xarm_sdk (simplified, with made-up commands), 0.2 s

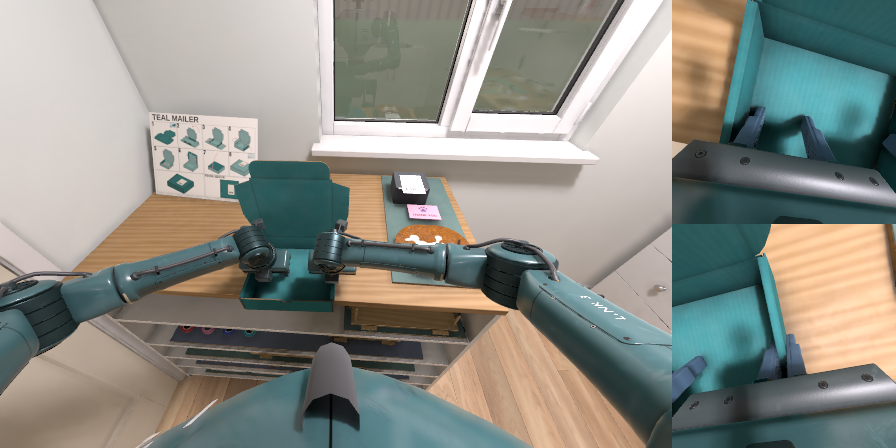R 510 -1 876, 43 -3 -90, -5 -100 1, 9. L 514 161 868, 36 -1 -93, -3 -100 1, 50. Base. Camera 110 -1 1423, 73 -1 -68, -1 -100 0
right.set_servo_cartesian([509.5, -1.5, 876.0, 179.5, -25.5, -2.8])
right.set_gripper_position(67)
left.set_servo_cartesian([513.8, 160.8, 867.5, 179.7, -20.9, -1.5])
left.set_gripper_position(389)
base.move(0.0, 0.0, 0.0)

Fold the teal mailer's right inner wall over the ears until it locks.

right.set_servo_cartesian([509.5, -4.3, 870.3, 178.7, -25.0, -2.9])
right.set_gripper_position(10)
left.set_servo_cartesian([512.9, 161.4, 860.7, 179.3, -20.3, -1.4])
left.set_gripper_position(386)
base.move(0.0, 0.1, 0.0)
